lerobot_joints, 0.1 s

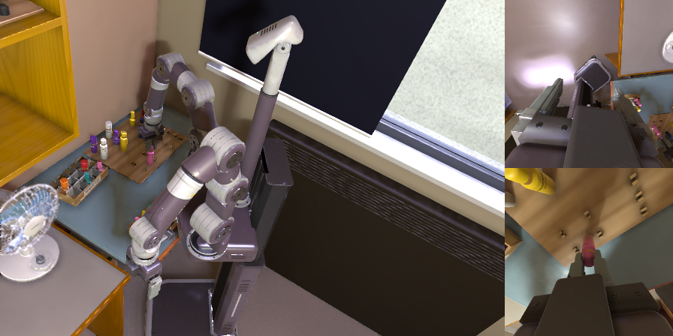R joints 55 30 42 95 -1 13 4, 254 -465 117, 0 -1 -100, -84 -54 0, 21. L joints 37 -9 14 132 0 42 -2, 251 331 355, 1 1 -100, 59 -81 0, 94. Torso joints 839. Base. Camera 247 931 1426, -24 -69 -69, -97 12 21
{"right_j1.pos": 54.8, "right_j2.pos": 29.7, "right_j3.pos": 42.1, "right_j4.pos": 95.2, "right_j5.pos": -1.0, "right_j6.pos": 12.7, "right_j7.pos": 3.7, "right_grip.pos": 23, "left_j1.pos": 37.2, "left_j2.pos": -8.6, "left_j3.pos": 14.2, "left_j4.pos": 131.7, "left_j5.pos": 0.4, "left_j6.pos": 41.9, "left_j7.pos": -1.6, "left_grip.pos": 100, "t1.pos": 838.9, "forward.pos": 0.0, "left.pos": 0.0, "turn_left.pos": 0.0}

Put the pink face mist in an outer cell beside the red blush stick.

{"right_j1.pos": 54.8, "right_j2.pos": 28.9, "right_j3.pos": 41.9, "right_j4.pos": 95.7, "right_j5.pos": -0.7, "right_j6.pos": 13.1, "right_j7.pos": 3.4, "right_grip.pos": 16, "left_j1.pos": 37.2, "left_j2.pos": -8.6, "left_j3.pos": 14.2, "left_j4.pos": 131.7, "left_j5.pos": 0.4, "left_j6.pos": 41.9, "left_j7.pos": -1.7, "left_grip.pos": 100, "t1.pos": 839.0, "forward.pos": 0.1, "left.pos": 0.0, "turn_left.pos": 0.0}
